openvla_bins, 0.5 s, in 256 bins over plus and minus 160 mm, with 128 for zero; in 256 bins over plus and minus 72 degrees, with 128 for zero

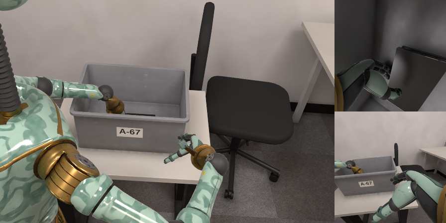R 21 106 1023, -73 26 63, 42 -55 72, 81, tips 13 -10 103, 18 89 104, 3 89 106. L -133 54 1365, 53 12 84, 6 -99 10, 40, tips 13 -15 105, 18 -71 105, 4 -64 106. Camera 991, 7 -75 -66

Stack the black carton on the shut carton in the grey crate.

128 128 128 128 128 128 255 128 128 128 128 128 128 128 128 128 128 128 128 128 128 128 129 128 128 128 127 139 130 128 128 128
